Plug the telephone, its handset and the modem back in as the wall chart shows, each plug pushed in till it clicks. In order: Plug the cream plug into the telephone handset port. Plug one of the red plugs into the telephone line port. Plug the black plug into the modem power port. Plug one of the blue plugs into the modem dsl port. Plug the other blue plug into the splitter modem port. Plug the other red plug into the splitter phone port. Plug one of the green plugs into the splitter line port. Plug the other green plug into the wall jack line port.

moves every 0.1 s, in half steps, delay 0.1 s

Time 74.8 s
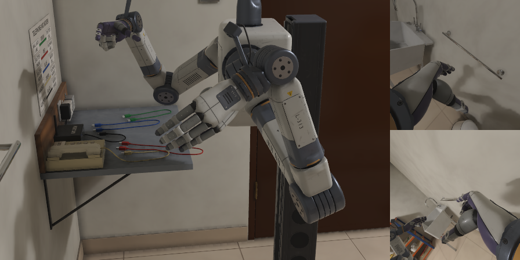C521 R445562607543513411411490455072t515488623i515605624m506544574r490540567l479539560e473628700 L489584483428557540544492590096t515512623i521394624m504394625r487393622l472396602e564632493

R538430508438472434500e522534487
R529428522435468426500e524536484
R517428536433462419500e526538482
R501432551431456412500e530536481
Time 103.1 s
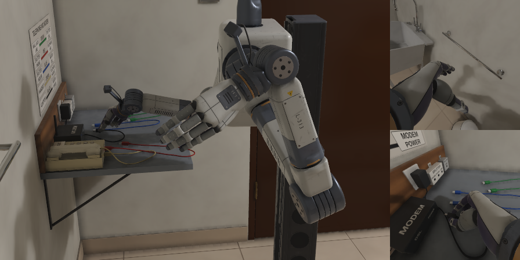C521 R403672713436576493489500599003t515534624i516559625m507544567r490541559l478541554e517654703 L489584483428557540543492590096t515512623i521394624m504394625r487393622l472396602e564632493

R467508490
hold
R497500500
hold
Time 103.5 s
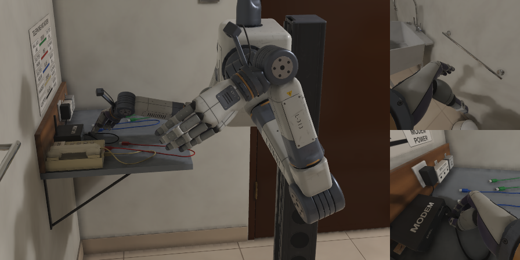C521 R398673712436576493489500599003t516534624i516559625m507544567r490541559l478541554e513654701 L489584483428557540544492590096t515512623i521394624m504394625r487393622l472396602e564632493

hold
R496500499t501507498i501493498
R492500501t501508498i501492498m500501499r500501499l500500499
R490498499m500501498
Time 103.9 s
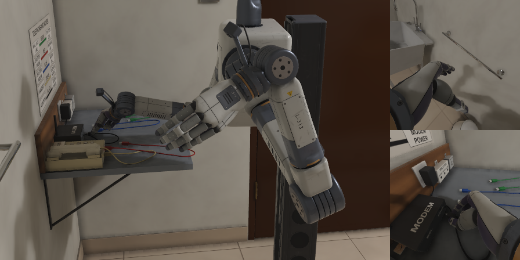C521 R398673712436576493489500599003t516534624i516559625m507544567r490541559l478541554e513654701 L489584483428557540544492590096t515512623i521394624m504394625r487393622l472396602e564632493

R491498498m500501498r500501498l500501498
R493500499m500500498
R493500499
R496500499
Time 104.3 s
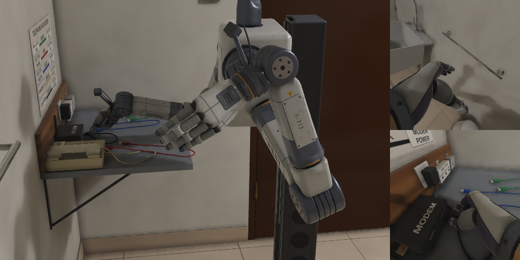C521 R396673712436576493489500599003t516534624i516559626m507545565r490542557l478542552e511653700 L489584483428557540544492590096t515512623i521394624m504394625r487393622l472396602e564632493

R495500496
R494502498
R493502496
R491500498t502510497i502490496m500500499r500501499
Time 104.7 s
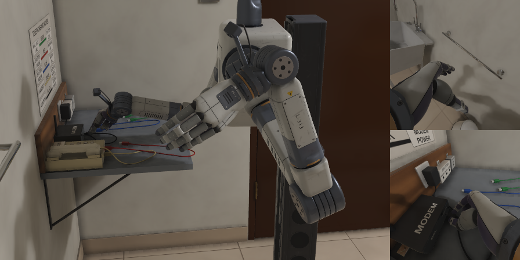C521 R395673712436576493489500599003t515534624i516559626m507545564r490542557l478542552e511653700 L489583483428557540544492590096t515512623i521394624m504394625r487393622l472396602e564632493

R490500497t502511497i502488496
Rt502513496i502487495l500500499
Rt503515495i503486495
Rt503516495i503484494
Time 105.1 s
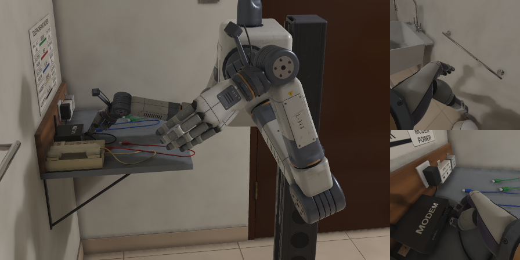C521 R395673711436576493489500599002t515535624i516558625m507545564r490543556l478542551e510653699 L489583483428557540544492590096t515512623i521394624m504394625r487393622l472396602e564632493

Rt503517494i503483493
Rm500501499
R493500496500500500500t504523491i504477490l501500500
R490500497500504500500t504524490i504476489
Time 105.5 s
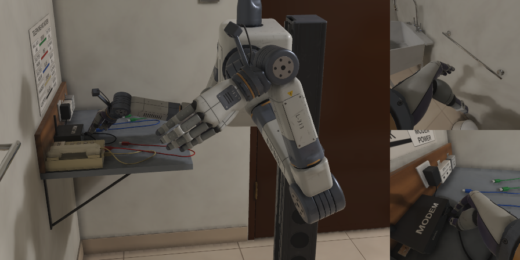C521 R395673711436576493489500599002t515535624i516558625m507545563r490543556l478542551e510653699 L489583483428557540544492590096t515512623i521394624m504394625r487393622l472396602e564632493

R485500495500506500500
R484502494500508500500i504475489
R481504492
R479504490499502502500
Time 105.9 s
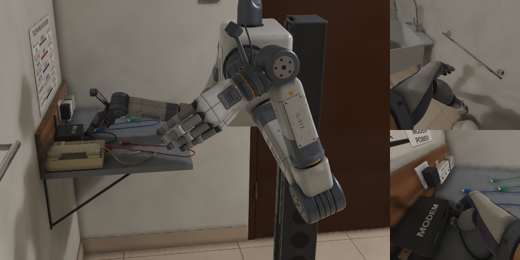C521 R394673712436577497494500600000t513537623i518559626m507546563r490543556l478542551e507653697 L490583483428557540544492590096t515512623i521394624m504394625r487393622l472396602e564632493

R479504490t508521491i503474488e487494497
Re489494501
R485502493
Rt509522492i505475489
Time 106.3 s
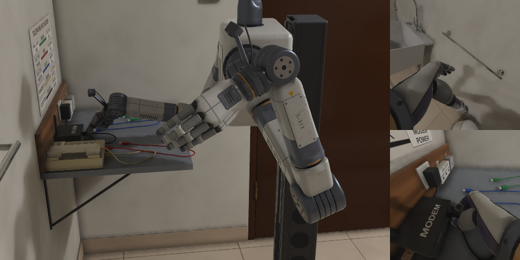C521 R392673711436576497495500600001t512537623i516559625m507546563r490543556l478542551e506653697 L490583483428557540544492590096t515512623i521394624m504394625r487393622l472396602e564632493

hold
hold
R496502499499494502500t510522491
R502502504499490502500
R503502503
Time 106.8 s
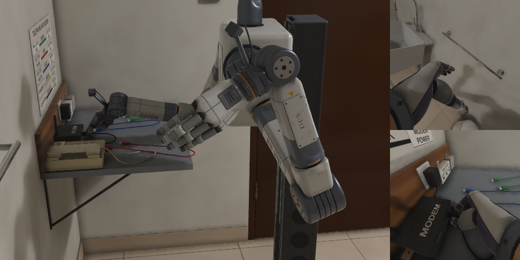C521 R393673711436576495493500600001t514536624i516559626m507545563r490543556l478542551e506653697 L490583483428557540543492590096t515512623i521394624m504394625r487393622l472396602e564632493

R504500501t507517494i504481493
Rt501506498i501493498
Rt498499500i499501500
Rt498497500i498503500
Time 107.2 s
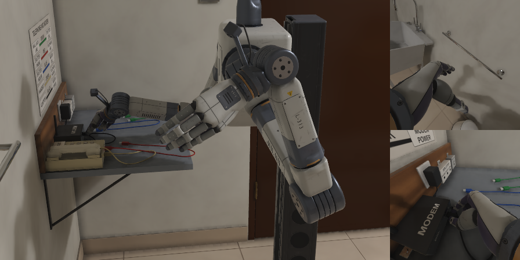C521 R393673711435576494491501600003t516535624i517560626m507545563r490543556l478542551e508653699 L489584483428557540543492590096t515512623i521394624m504394625r487393622l472396602e564632493

Rt499496500i499505500
Rt500492500i499507499m500498504r500498503l500498504
Rm500497505r500497504l500499503
Ri500502500m500499505r500498507l501498506
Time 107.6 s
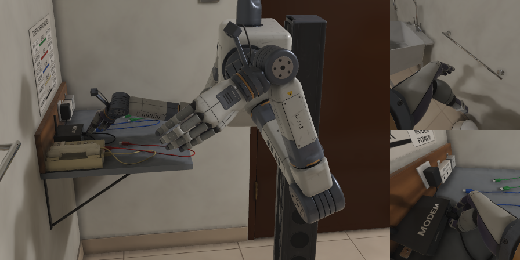C521 R393673711435576494491500600012t514529624i515566625m507544565r490542558l478540553e508653699 L489584483428557540544492590096t515512623i521394624m504394625r487393622l472396602e564632493

R502496501i500501500m500500503l501499504
R513478506500498500500r500500504l500500503
R527462515500496500500m499500502r500500502l500500502
R539468544500486500500m499500502r500500502
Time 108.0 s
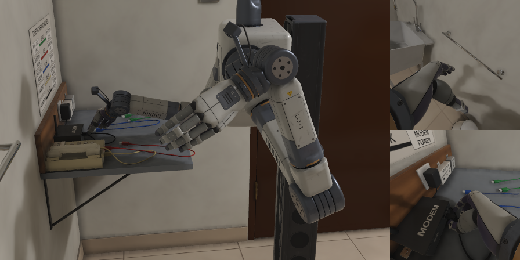C521 R395671712435576493490500600015t514526624i515568625m507543569r490540564l478539558e509653700 L489584483428557540544492590096t515512623i521394624m504394625r487393622l472396602e564632493

R541486569500474500500t501500500m500500502e566470580
R541498582500468500500m500500502e572458591
R536500578500468500500m500500502l500500501e568452584
R529500562500476500500m500500502e552458563
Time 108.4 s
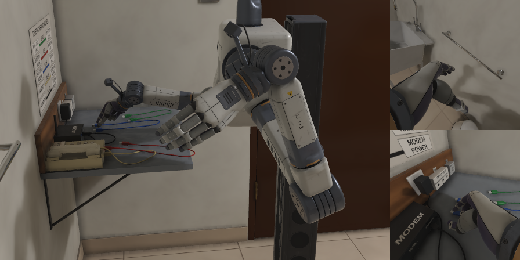C521 R403668725438576483473500596015t515526624i515569625m506543571r490540566l478539559e520648713 L489583483428557540544492590096t515512623i521394624m504394625r487393622l472396602e564632493

R521498544500484500500m500500502
R510498522500492500500m500500502
R503500508m500501502
hold
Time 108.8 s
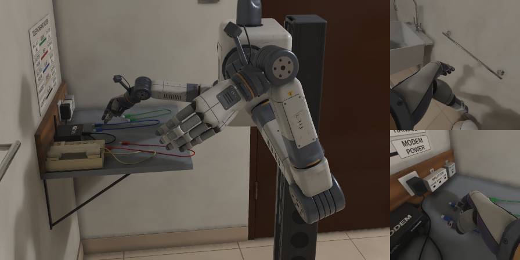C521 R407668732440576476464500593015t515526624i515569625m506543574r490540566l478539560e528641723 L489583483428557540544492590096t515512623i521394624m504394625r487393622l472396602e564632493

hold
hold
R493518496
R484536494
R481540494
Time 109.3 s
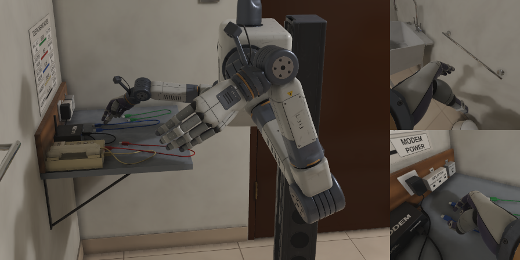C521 R406670732440576476464500593015t515526624i515569625m506544574r490540566l478539560e528641722 L489584483428557540544492590096t515512623i521394624m504394625r487393622l472396602e564632493

R483530496t500499500
R485524495t500504499i500496499m500500499r500500499l501500499
R485520495t500502500i500497500m499500500r500500501l501500500
R491512498t500503500r500500499
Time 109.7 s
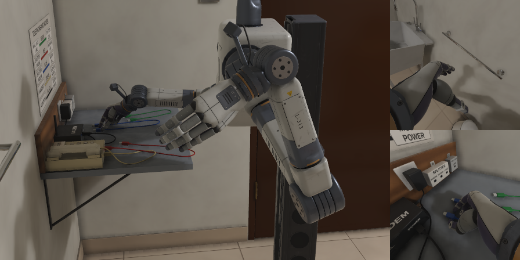C521 R403676731440576476464500593013t515527624i515567625m506544574r490540566l479539559e524644719 L489584483428557540544492590096t515512623i521394624m504394625r487393622l472396602e564632493

Rt500506499i501494499m500500498r500500498l500500498
R500502500t500500501i500499500m501500500r499500500l500500499
R500502500t500504499i501495499m500500498r500500499l500500499
Rt500504499i500495499m500500497r500500497l500500497
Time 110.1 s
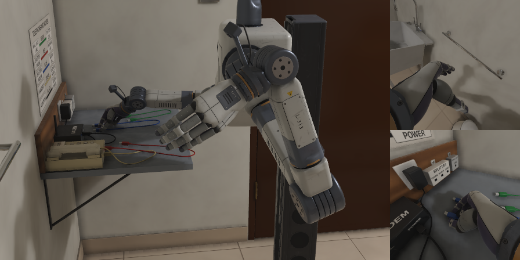C521 R402677731440576476464500593008t516531624i516563625m507543573r490540565l479539558e523645718 L489584483428557540544492590096t515512623i521394624m504394625r487393622l472396602e564632493

Rt500506499i501493499l501500497
Rt500505499i501494499m500500497r500500497
Rt499501500i500499500m500500497r500500497l501501498
Rt499502500i499499500m500500497
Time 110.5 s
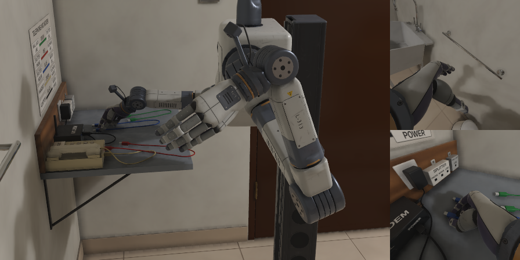C521 R402677731440576476464500593003t516534623i516559624m506543569r490540561l479539555e523645717 L489584483428557540544492590096t515512623i521394624m504394625r487393622l472396602e564632493

Rm500501498r500501498l500501499
Ri500497500
Rt500503499i501496499r500502499
Rt500504499i501495499
R500488500500502500500t500506498i501495498m500500499l500500499
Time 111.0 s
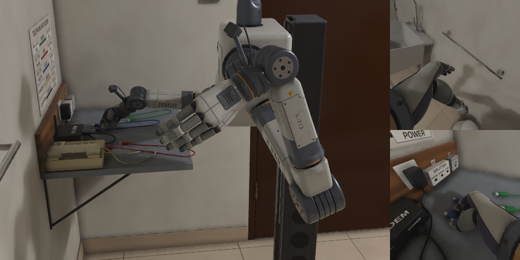C521 R402677731440576476464500593004t516533624i516559625m506544566r490542559l479540554e523645718 L489584483428557540544492590096t515512623i521394624m504394625r487393622l472396602e564632493

R500464500500504500500t499504499i500497499
R500444484502506501500m500500501e496494505
R504444456502510501500m500500501e494504492
R508462426500512500500t501503499r500500501l500500501
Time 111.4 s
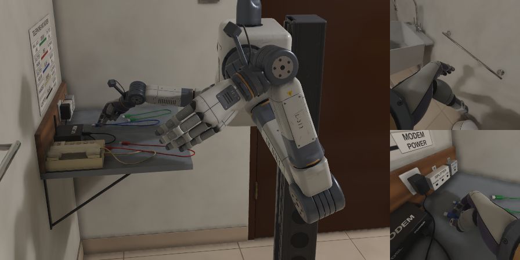C521 R402668728438576480468499595003t515534624i516560625m506544566r490542559l478540553e523644718 L489583483428557540544492590096t515512623i521394624m504394625r487393622l472396602e564632493

R511490410498516499500
R510512406500518500500t502505499i501494498r499500500
R509526403500520500500t501506499i501493498m500500499r500500499l500501499e487544426
R507528409500518500500t501507499i501492498m500500498r500501498l500501498
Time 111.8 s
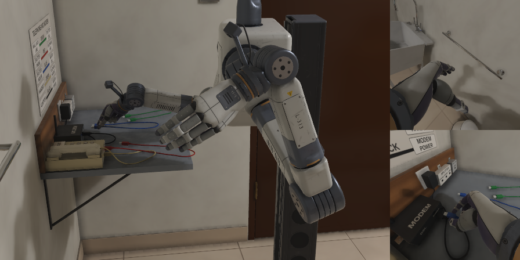C521 R404668712437576486478500598003t516534624i516559625m507544566r490542559l478540554e521650709 L489584483428557540543492590096t515512623i521394624m504394625r487393622l472396602e564632493

R499526421500516500500i501494498m500500497r500501498
R487520444500510500500t501505499i501495499
R473516469t500503499i500497499m500501500
R472508492500502500500m500500502r500499501l501499501
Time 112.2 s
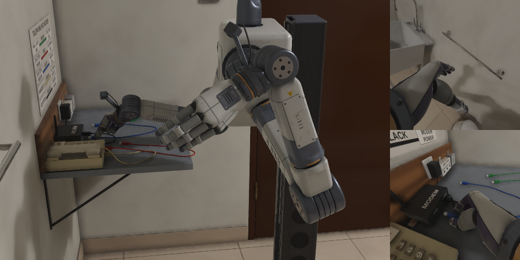C521 R403673698436576492487500599003t516534624i516559625m507544564r490543557l478541552e517657695 L489584483428557540543492590096t515512623i521394624m504394625r487393622l472396602e564632493

hold
Rt501504499i501495499m500499502r500499502
hold
hold
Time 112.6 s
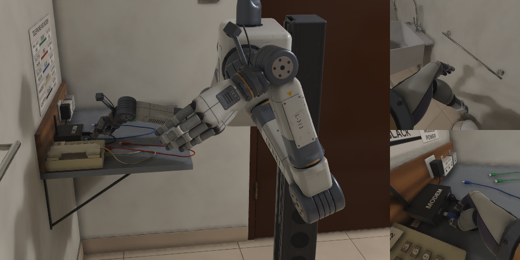C521 R400673697436576492488500599003t515534624i516560625m507544566r490542559l479540553e514657693 L489584483428557540544492590096t515512623i521394624m504394625r487393622l472396602e564632493

R494500500t501506498i501494498l500500501
R492500501t501507498i501493498m500501499r500500499l500501500
R490500499r500501498l500501499
R493500499m500501498
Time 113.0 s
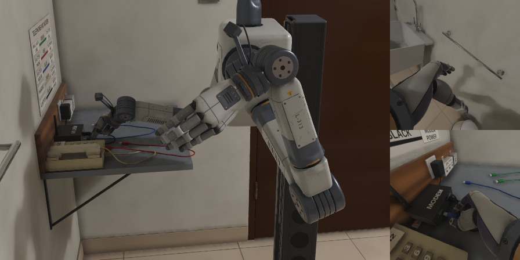C521 R399673697436576492488500599003t516534624i516559625m507544566r490542559l478541553e513657693 L489584483428557540544492590096t515512623i521394624m504394625r487393622l472396602e564632493

R494498498
R494498498
R494500498
R493500499
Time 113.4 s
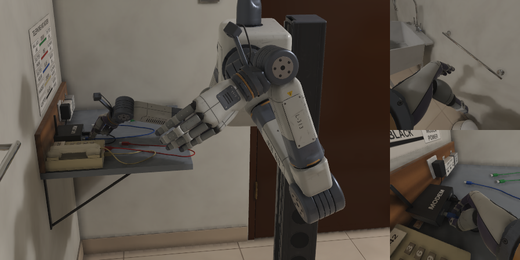C521 R398673697436576492488500599003t516534624i516559625m507545564r490543558l478541552e512656692 L489584483428557540544492590096t515512623i521394624m504394625r487393622l472396602e564632493

R494500498
R494500498
R493502496t502509498i501491497m500500499r500500499l500500499
R490502497t502510497i501489496
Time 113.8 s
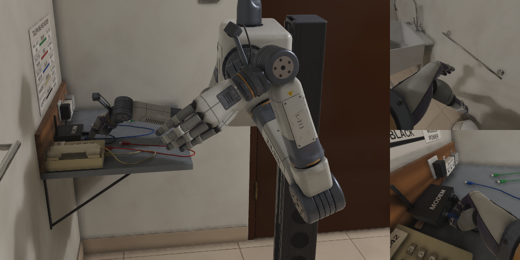C521 R397673697436576492488500599003t515534624i516559625m507545564r490543558l478541552e511656692 L489583483428557540544492590096t515512623i521394624m504394625r487393622l472396602e564632493

Rt502512497i502488496r500501499
Rt503513496i503486495
Rt503515495i503485494
Rt503516495i502484494
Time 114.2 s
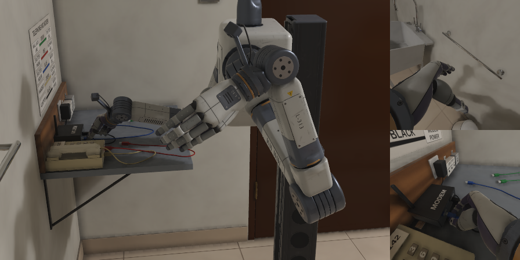C521 R396673697436576493488500599002t515535624i516559625m507545563r490543556l478541551e510656692 L489583483428557540544492590096t515512623i521394624m504394625r487393622l472396602e564632493

Ri502484494m500500499
R494502498t504522492i504478491e496498505
R493502496500504500500t504523491i504477490e490498499
R488502495499508502500i505476489
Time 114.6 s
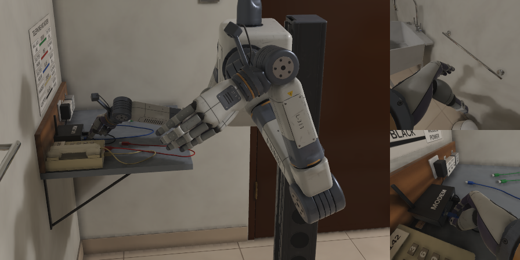C521 R396673697436576493488500599001t515536624i516559625m507545563r490543556l478541551e510656692 L489584483428557540544492590096t515512623i521394624m504394625r487393622l472396602e564632493

R485502493499510502500
R482502493500508500500
R480502493
R480504493
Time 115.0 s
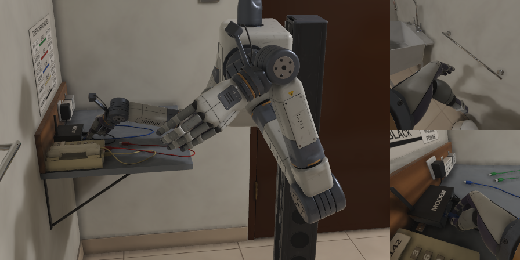C521 R395673696435576497495500600001t513536624i516559625m507545562r490543556l478541551e507656690 L490583483428557540544492590096t515512623i521394624m504394625r487393622l472396602e564632493

R484506494
Rt507522491r499500499
hold
hold
R493502499499494502500
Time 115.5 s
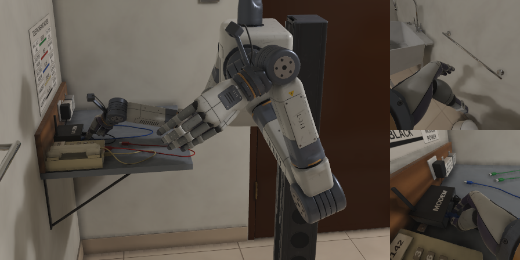C521 R394673696435576497495500600000t513537623i516559625m507545562r489543556l478541551e506656689 L490583483428557540544492590096t515512623i521394624m504394625r487393622l472396602e564632493

R499500504499488502500
R502500504
R503500503t505517494i503481493
Rt501506498i501494498
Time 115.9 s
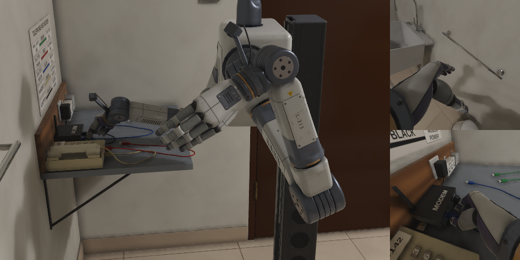C521 R395673696435576493490500600001t515536624i516559625m507545562r489543556l478541551e508656691 L489583483428557540543492590096t515512623i521394624m504394625r487393622l472396602e564632493

Rt499499500i500501500
Rt499498500i500503500
Rt499496500i499505500
Rt500492500i499508500m500499505r500498503l500500502
